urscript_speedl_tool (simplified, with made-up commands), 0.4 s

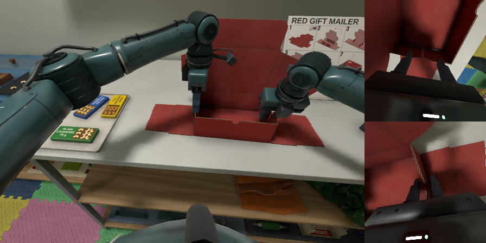R 280 357 408, 4 94 35, 99 0 -13, 26. L 46 310 427, 0 100 0, -14 0 -99, 64. Base. Head 5 43. Camera 394, 0 68 73, 100 0 0

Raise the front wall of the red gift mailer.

right: speedl(in_tool([0.003, 0.001, 0.006, 0.00, 0.00, 0.00]), a=5)
right: rq_move(194)
left: speedl(in_tool([0.000, 0.000, 0.000, 0.00, 0.00, 0.00]), a=5)
left: rq_move(110)
set_base([0.000, 0.000, 0.000])
set_head([0.00, 0.00])
